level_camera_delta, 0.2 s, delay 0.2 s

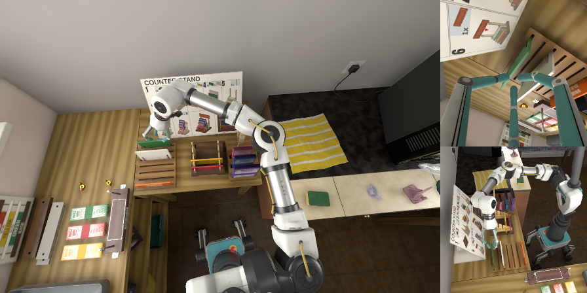R -306 757 349, -43 90 -5, 9 -1 -100, 19, tips 0 -16 200, 14 8 199, -13 8 199. Camera 891, 0 93 37, 100 0 0

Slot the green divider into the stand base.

R497506499501500500501i501500500m500500500
